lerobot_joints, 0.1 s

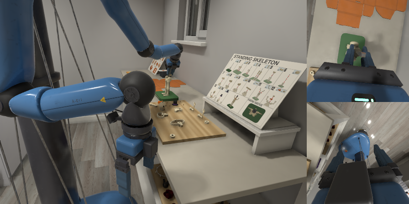R joints 5 -20 125 0 -105 18, 306 -235 138, -1 0 -100, -38 -92 0, 94. L joints 56 36 58 -27 -76 -123, 349 795 196, -20 49 -85, 93 37 -1, 24. Torso joints 765. Base. Camera 381 -577 466, -11 93 -35, 99 12 2
{"right_j1.pos": 4.8, "right_j2.pos": -19.8, "right_j3.pos": 124.7, "right_j4.pos": -0.1, "right_j5.pos": -105.2, "right_j6.pos": 17.8, "right_grip.pos": 100, "left_j1.pos": 56.4, "left_j2.pos": 36.5, "left_j3.pos": 57.7, "left_j4.pos": -26.6, "left_j5.pos": -76.3, "left_j6.pos": -122.8, "left_grip.pos": 26, "t1.pos": 765.5, "forward.pos": 0.0, "left.pos": 0.0, "turn_left.pos": 0.0}

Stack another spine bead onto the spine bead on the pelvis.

{"right_j1.pos": 4.8, "right_j2.pos": -19.9, "right_j3.pos": 124.7, "right_j4.pos": -0.1, "right_j5.pos": -105.2, "right_j6.pos": 17.8, "right_grip.pos": 100, "left_j1.pos": 56.4, "left_j2.pos": 36.6, "left_j3.pos": 55.3, "left_j4.pos": -26.8, "left_j5.pos": -74.2, "left_j6.pos": -121.7, "left_grip.pos": 0, "t1.pos": 765.5, "forward.pos": -0.1, "left.pos": 0.2, "turn_left.pos": 0.0}
